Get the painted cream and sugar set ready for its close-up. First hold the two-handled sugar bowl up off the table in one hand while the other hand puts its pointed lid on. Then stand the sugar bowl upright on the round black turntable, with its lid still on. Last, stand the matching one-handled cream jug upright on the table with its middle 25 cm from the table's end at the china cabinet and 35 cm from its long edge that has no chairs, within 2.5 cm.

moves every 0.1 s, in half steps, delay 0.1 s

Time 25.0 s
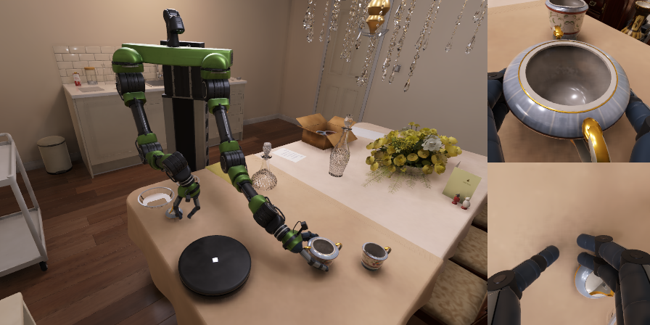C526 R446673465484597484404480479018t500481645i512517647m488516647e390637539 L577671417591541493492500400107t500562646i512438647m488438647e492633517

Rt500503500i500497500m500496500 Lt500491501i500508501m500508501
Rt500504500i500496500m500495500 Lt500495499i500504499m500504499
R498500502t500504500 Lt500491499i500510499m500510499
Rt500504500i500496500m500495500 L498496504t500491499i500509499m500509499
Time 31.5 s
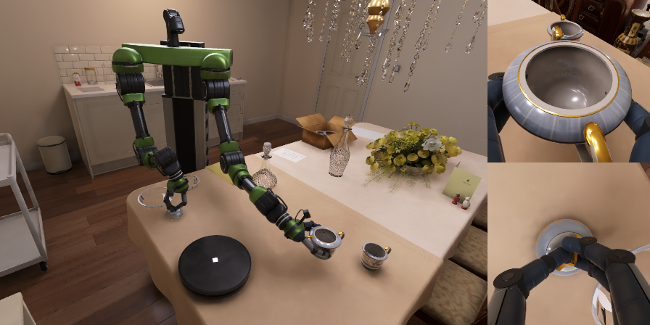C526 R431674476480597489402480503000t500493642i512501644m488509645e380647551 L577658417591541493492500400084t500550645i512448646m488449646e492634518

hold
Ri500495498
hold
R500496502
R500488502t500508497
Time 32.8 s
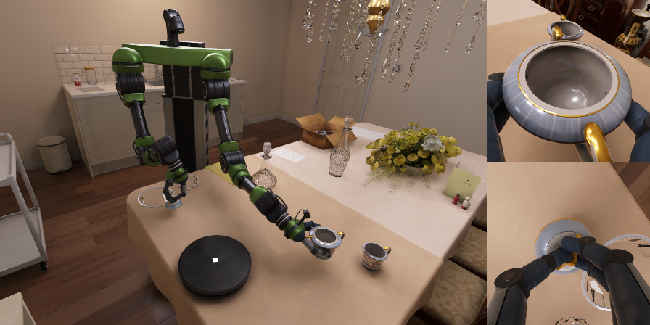C526 R431661476480597488402481503000t500493643i512501644m488508645e382645547 L577658417591541493492500400084t500550645i512448646m488449646e492634518

hold
hold
R498488484500498500500 L473494507500504500500
R498476462500496500500 L444492512500508500500
R499460438500492500500 L408490518500514500500
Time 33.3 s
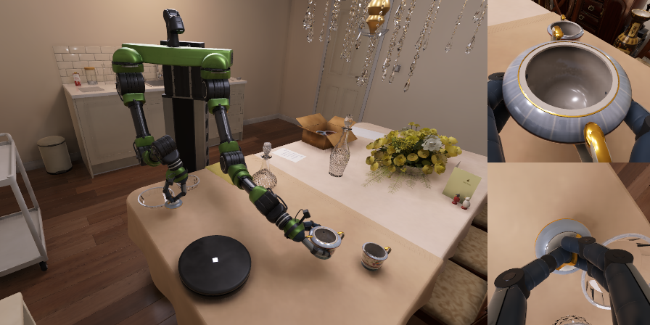C526 R431661476480597489402480503000t500493643i512500644m488508645e383644547 L577658417591541492491500400084t500550645i512448646m488449646e491634518

R498452421500488500500m500489495 L383488522498518498500
R501446414500486500500 L363488526498522498500
R503442412500486500500 L354486527500524500500
R505442414500486502500 L350486528500526500500
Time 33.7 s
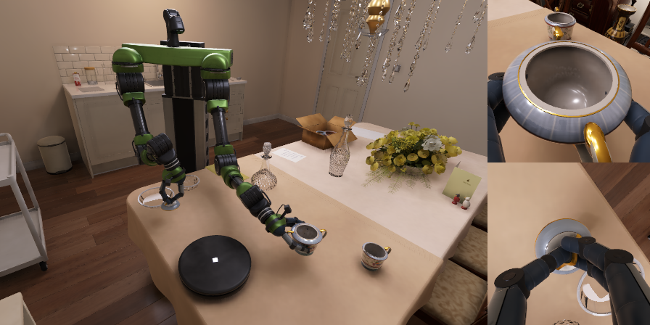C526 R431654463481597488402480497000t500493643i512500644m488508645e386637536 L558657420590541483481500402084t500550645i512448646m488449646e483643528

R509442418500486500500 L348486528500526500500
R508444424500486500500 L348488530500526500500
R508444428498486500500 L348486530500524500500
R509444435498484500500 L348486528500524500500
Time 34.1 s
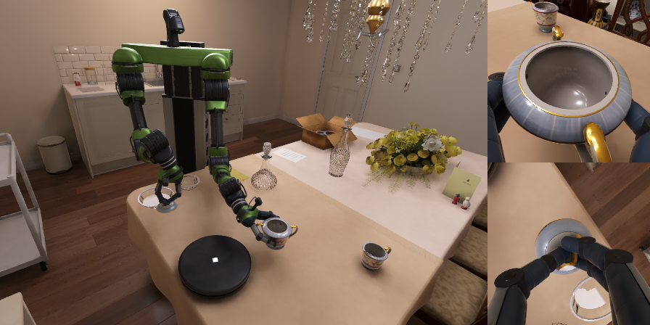C526 R433644449481597487403479489000t500493643i512500644m488508645e390624523 L533656424586541469466500406084t500550645i512448646m488449646e473650541

R511444439498484502500 L348486528500526500500
R510444443500484502500 L348488528500526500500
R510446447500484502500 L348488528500526500500
R511446453500484500500 L348488528500526500500
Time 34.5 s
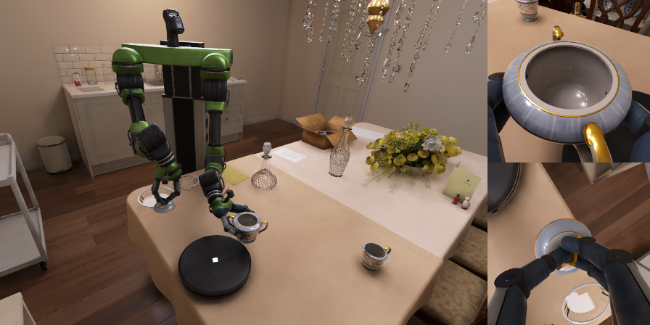C526 R435635437481597485404478480000t500493643i512500644m488508645e393611513 L506654429580541457452500412084t500550645i512448646m488449646e467654552

R514446459500484500500 L348488528500526500500
R520446466500482500500 L348488528500526500500
R525448474500482500500 L348488526500524502500
R534454485498482500500 L354488527500524502500
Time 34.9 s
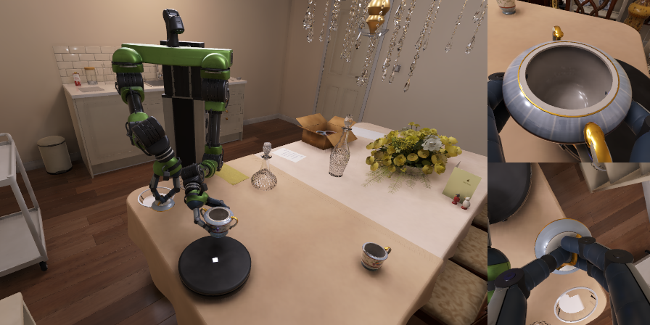C526 R437626429482597484407478471000t500493643i512500644m488508645e395596507 L481652433572541445439500420084t500550645i512448646m488449646e464655559

R545460495498482502500 L361488525500524502500
R555472508500482502500 L379490523500522500500
R562482519500484502500 L400492518500518500500
R558492524500488500500 L428494513500512500500
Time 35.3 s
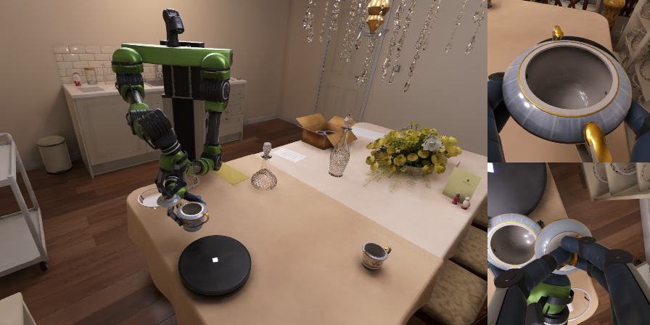C526 R445620427483597482411477461000t500493643i512500644m488508645e400584504 L457650437564542435429499430084t500550645i512448646m488449646e462656562

R546500523500492500500 L455494507
R520514524 L477496506
R497528528t500508497 L490496503500502500500
R483534528498498498500
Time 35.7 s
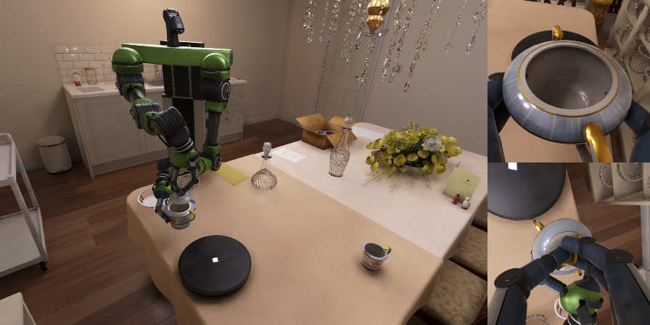C526 R453620430483597481414476455000t500493643i512500644m488508645e404580506 L447650438560542432426499433084t500550645i512448646m488449646e461655562

R481528524
R484518516m500488495
hold
hold
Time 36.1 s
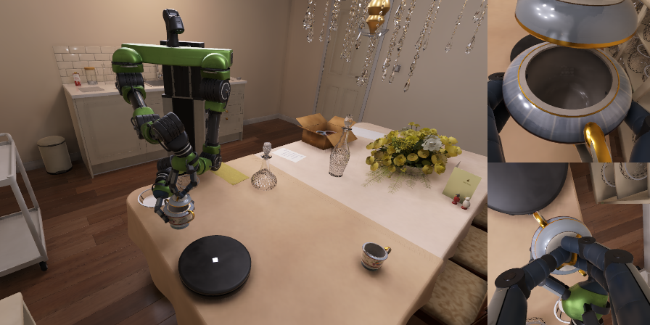C526 R451625434484597480414477455000t500493643i512500644m488508645e402592509 L447650438560542432425500434084t500550645i512448646m488449646e461655562

Rt500509496
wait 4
R498496504
hold
hold
hold
R491512513502500502500
R484526522
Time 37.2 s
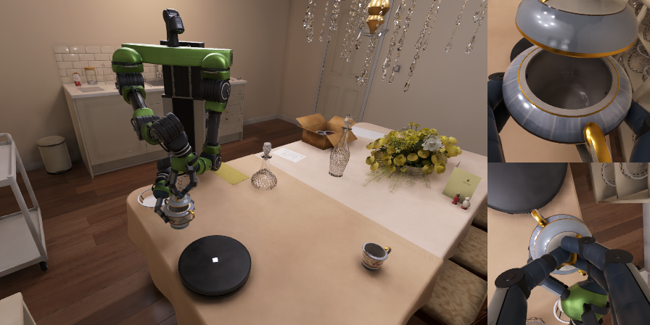C526 R451625434484597480414477455000t500493643i512500644m488508645e402593509 L447650438560542432425500434084t500550645i512448646m488449646e461655562

R484536520
R491534513
R495526506
R498518504
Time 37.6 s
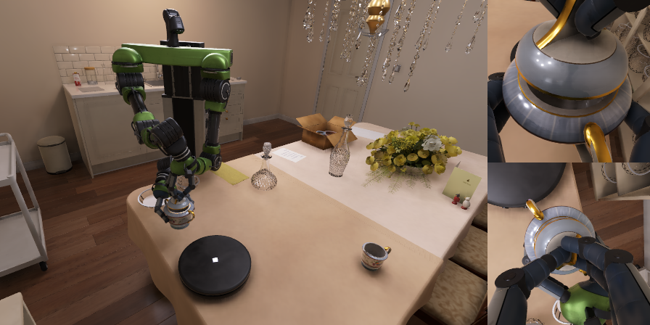C526 R449630437483597481414476455000t500493643i512500644m488508645e401598511 L447650438560542432425500434084t500550645i512448646m488449646e461655562

R498514504
R498508504
R498504502
Rt500507497i500495498m500491496
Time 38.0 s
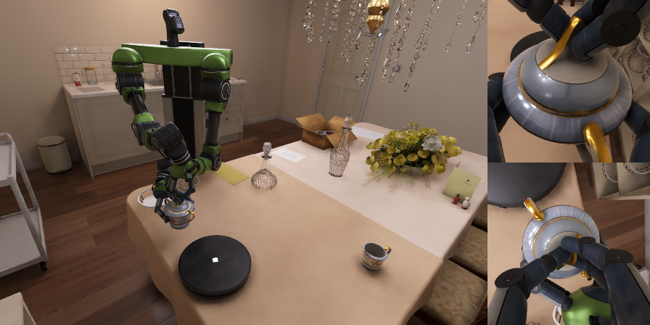C526 R449634437483597481414476455000t500493643i512500644m488508645e401600511 L447650438560542432425500434084t500550645i512448646m488449646e461655562

R500496502t500502499i500498499m500497499
R498494504t500499500i500501500m500501500
R498490504t500498500i500502500m500502500
R498490504t500497500i500504500m500503500
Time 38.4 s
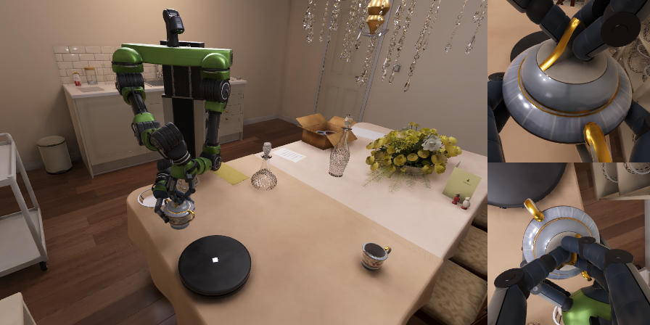C526 R449634437483597481414476455000t500492644i512501644m488509646e401600511 L447650438560542432425500434084t500550645i512448646m488449646e461655562

R498488502t500496500i500505500m500504500
R498486502t500487501i500517501m500512500
R498482504t500486502i500519502m500513501
R500478502i500516502
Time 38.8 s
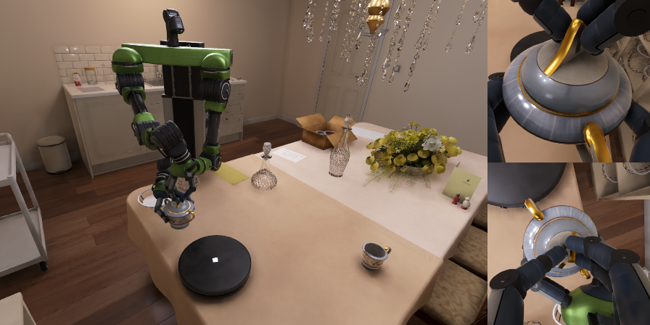C526 R449632437483597481414476455008t500486644i512508645m488514646e401599511 L447650438560542432425500434084t500550645i512448646m488449646e461655562

R507470495i500509501
R514462485m500502500
R518456480t500499500i500502500
R518458480t500499500
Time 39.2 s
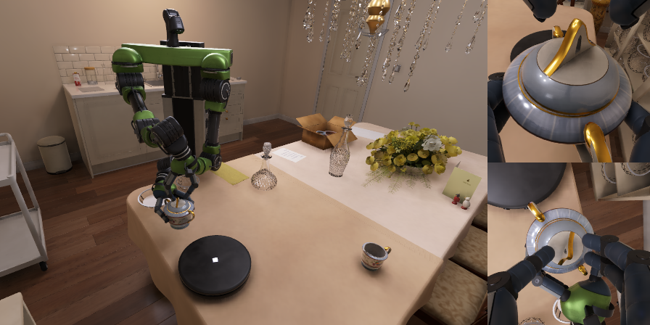C526 R450628436483597481414476455031t500476646i512523646m488524647e402595509 L447650438560542432425500434084t500550645i512448646m488449646e461655562

R513470487
hold
hold
hold
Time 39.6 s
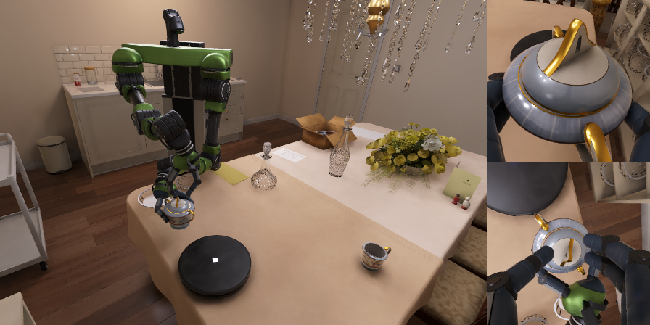C526 R453622433483597481414476455032t500475646i512524646m488524647e404585507 L447650438560542432425500434084t500550645i512448646m488449646e461655562

hold
R485490492498504500500 L509500493
R468480481498506502500 L524502480500498500500
R445472468497510506500 L544506462500496500500
R430474462497514508500 L562510446
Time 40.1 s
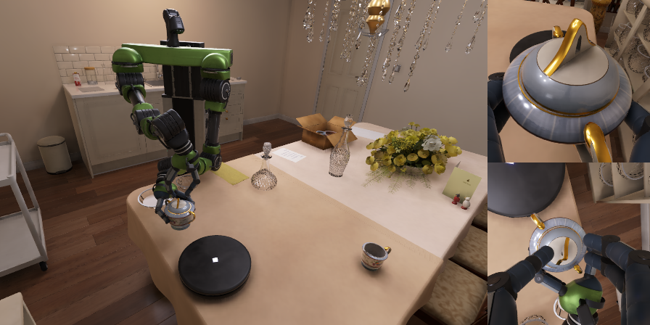C526 R451621431483597481413476456032t500475646i512524646m488524647e403585506 L448650437560542432425499434084t500550645i512448646m488449646e461655561

R419482463497518510500 L573514435498496500500
R415492469497520510500 L582516430498494500500
R414500473497518510500 L584512428498494500500
R414504477495518510500 L586512429500494500500
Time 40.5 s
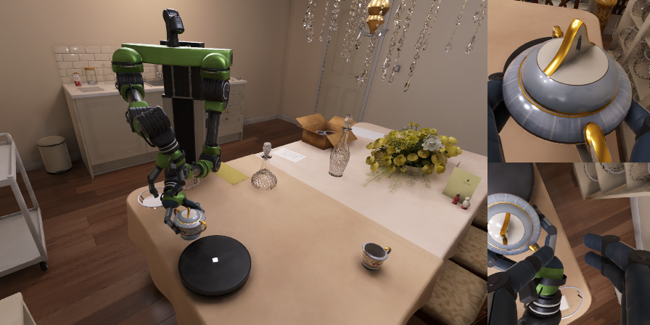C526 R438618424476595482411471465032t500475646i512524646m488524647e398582503 L460653426562542434427499432084t500550645i512448646m488449646e461654555

R414506475495518512500 L584510430
R416504475495518512500 L579510434500496500500
R422502474497518510500 L568510445
R430498476497516508500 L555512456
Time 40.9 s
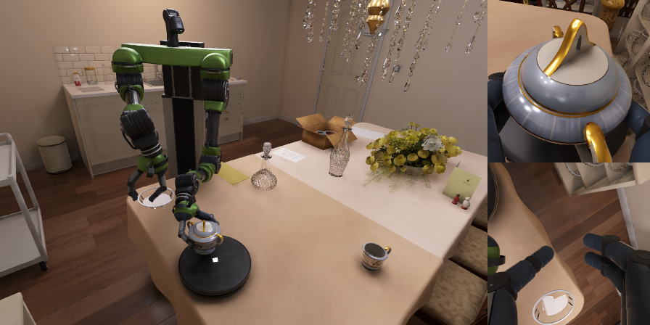C526 R424619419468593482410465475032t500475646i512524646m488524647e393585502 L475656414564542436429499429084t500550645i512448646m488449646e463652546

R444498480497514508500 L535514472500498500500
R457500485497510506500 L520516484
R473500493 L507516495
L502514500
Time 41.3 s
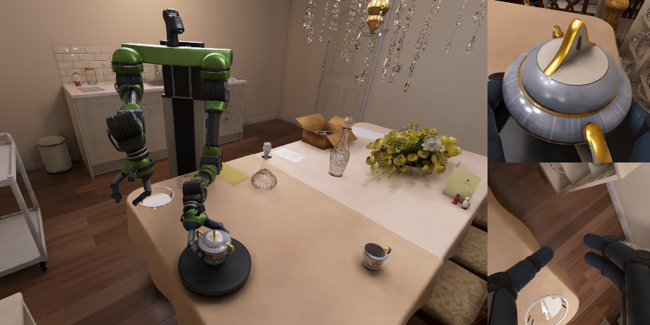C526 R413619415463591484410460484032t500475646i512524646m488524647e389584500 L483659407565542437430499428084t500550645i512448646m488449646e464650540

L498510502
L498508504
hold
L498502502t500485499i500512500m500513500
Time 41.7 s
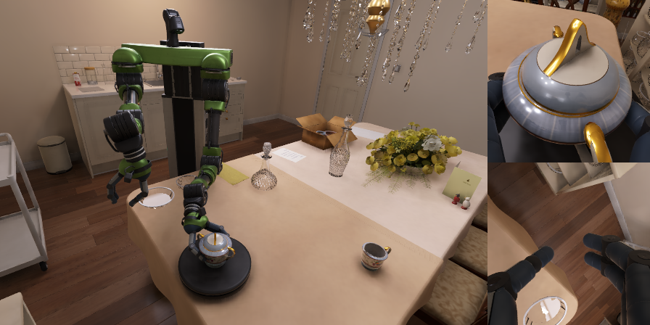C526 R412619414462591484410460485032t500475646i512524646m488524647e388584499 L483661407565542437430499428084t500550645i512448646m488449646e465650541

R498498504500502500500 Lt500495500i500504500m500504500
Lt500501500i500499500m500499500
Lt500502500i500498500m500498500
Lt500503500i500497500m500497500
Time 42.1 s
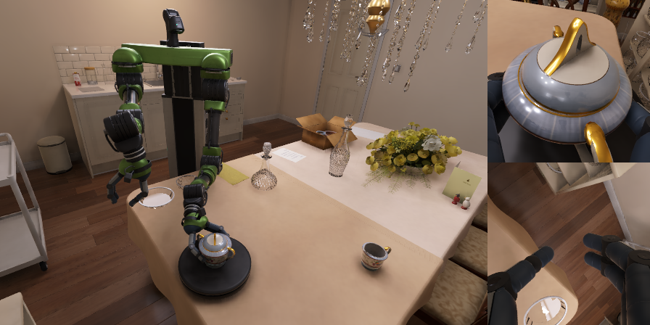C526 R412619414462591484410460485032t500475646i512524646m488524647e388584499 L483661407565542436430500428086t500551645i512447646m488448646e465650540

Lt500504500i500496500m500496500
Lt500513500i500489500m500489500
Lt500513500i500490500m500489500
Lt500510500
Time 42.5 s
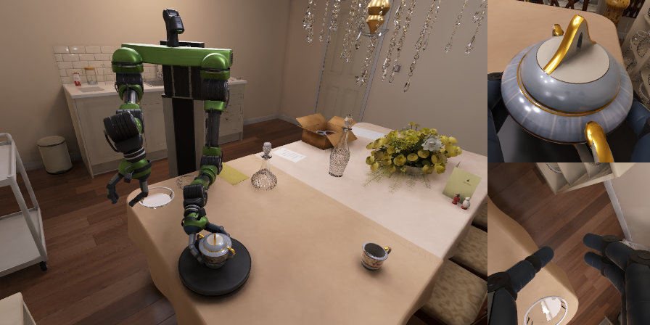C526 R412619414462591484410460485032t500475646i512524646m488524647e388584499 L483662407565542437430499428098t500557645i512442646m488442646e465650541

hold
Lm500499500
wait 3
L493484509t500508500i500492500m500492500
L486470517t500507500
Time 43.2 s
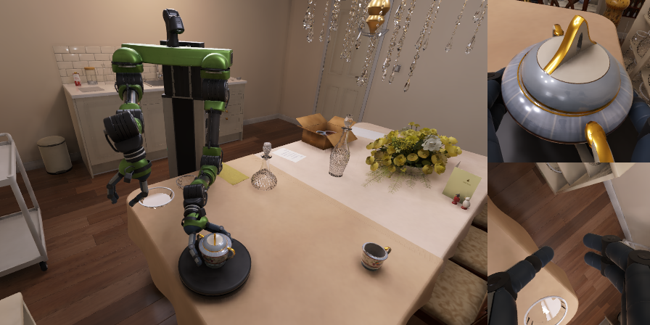C526 R412619414462591484410460485032t500475646i512524646m488524647e388584499 L483662407565542437430499428115t500567645i512435646m488435646e465650541

L475452528t500506500i500493500m500494500
L466438535m500498500
L457424542
L461416544500498500500t500495500i500505500m500505500
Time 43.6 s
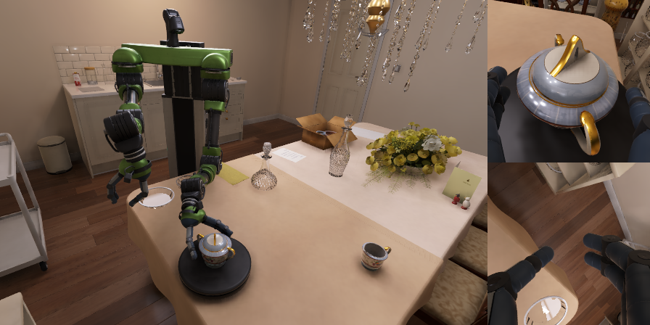C526 R412619414462591484410460485032t500475646i512524646m488524647e388584499 L480655410565542436430499428126t500575645i512426646m488426646e464651543

L508422537500492500500i500506500m500506500
L566434527500484502500t500495500i500505500m500505500
L615448516502478502500t500495500i500505500m500505500
L640456509502476502500t500497501i500503501m500503501
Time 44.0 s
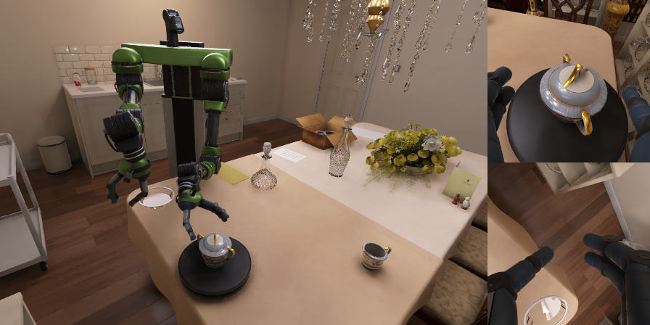C526 R412619414462591484410460485032t500475646i512524646m488524647e388584499 L480642417567542439433499426121t500570646i512431647m488432647e463651544

L648460506502478502500t500491502i500507502m500507502
L652462506502478502500t500497500i500502500m500502500
L652462506502480502500t500492501i500506501m500506501
L652464506502480502500t500503499i500498499m500498499
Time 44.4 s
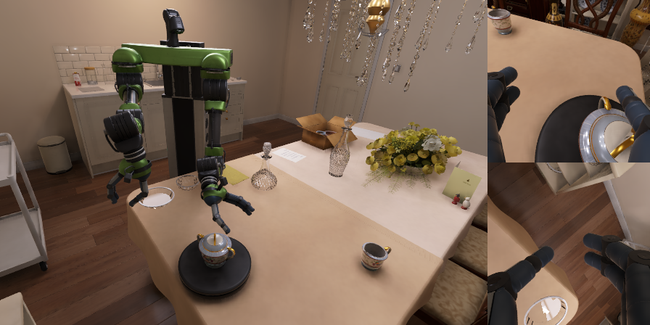C526 R412619414462591484410460485032t500475646i512524646m488524647e388584499 L505636418574544449443499418108t500562647i512437648m488438648e469650538

L652464504502480502500t500504499m500497499
L652466504502480502500
L652464504500480502500
L650466504500482502500
